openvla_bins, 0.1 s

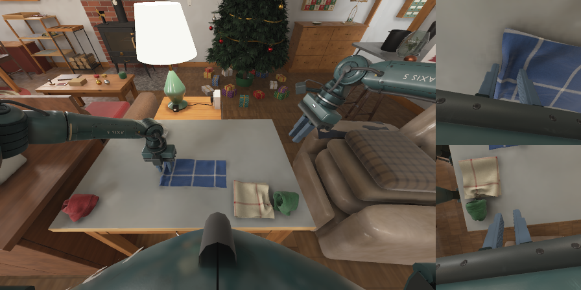R 247 -29 509, -34 69 64, -9 -70 70, 18. L -216 98 661, 0 71 70, 100 0 1, 32. Base. Head 0 45. Camera 1320, 0 -71 -71

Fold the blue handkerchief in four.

128 128 128 128 128 128 41 128 128 128 128 128 128 96 128 128 128 128 128
